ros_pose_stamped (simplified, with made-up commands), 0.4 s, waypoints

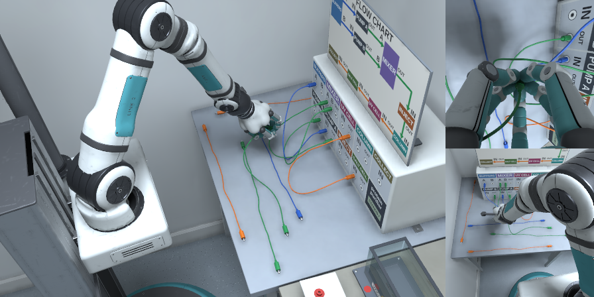R 565 247 104, 54 11 -83, 46 -87 18, 6, tips 0 -12 143, 12 -4 143, 7 9 143, -6 8 143, -10 -3 143. Camera 163 -771 1170, 16 68 -72, 94 -33 -10
pose: {position: {x: 0.5648, y: 0.2473, z: 0.1044}, orientation: {x: 0.923, y: 0.253, z: 0.290, w: 0.018}}
gripper: {position: 0.0063}
thumb: {thumb_x: 0.0000, thumb_y: -0.0122, thumb_z: 0.1434}
index: {index_x: 0.0124, index_y: -0.0041, index_z: 0.1430}
middle: {middle_x: 0.0065, middle_y: 0.0091, middle_z: 0.1430}
ring: {ring_x: -0.0059, ring_y: 0.0080, ring_z: 0.1426}
little: {little_x: -0.0098, little_y: -0.0034, little_z: 0.1427}

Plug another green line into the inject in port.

pose: {position: {x: 0.5764, y: 0.1774, z: 0.1015}, orientation: {x: 0.919, y: 0.129, z: 0.366, w: 0.073}}
gripper: {position: 0.0040}
thumb: {thumb_x: 0.0000, thumb_y: 0.0047, thumb_z: 0.1315}
index: {index_x: -0.0105, index_y: 0.0029, index_z: 0.1261}
middle: {middle_x: -0.0076, middle_y: -0.0113, middle_z: 0.1246}
ring: {ring_x: 0.0082, ring_y: -0.0108, ring_z: 0.1256}
little: {little_x: 0.0114, little_y: 0.0036, little_z: 0.1264}
